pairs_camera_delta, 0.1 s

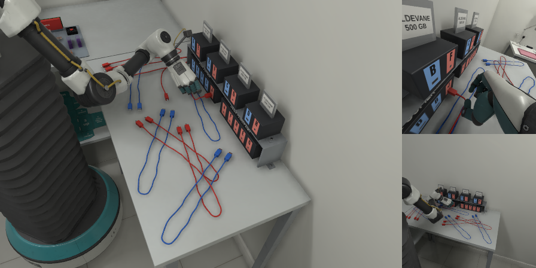R -20 -170 1174, 32 51 80, 49 63 -60, 8, tips 17 30 106, 18 64 108, 7 43 74, -10 40 66, -21 39 59. Base. Camera 825, 6 -66 -75

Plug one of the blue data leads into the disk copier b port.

position x=-8 y=-12 z=+14 rotation rx=+1.5 ry=-10.9 rz=-12.1 grip=-1 thumb thumb_x=+0 thumb_y=+0 thumb_z=+0 index index_x=+0 index_y=+0 index_z=+0 middle middle_x=+0 middle_y=+0 middle_z=+0 ring ring_x=+0 ring_y=+0 ring_z=+0 little little_x=+1 little_y=+0 little_z=+0
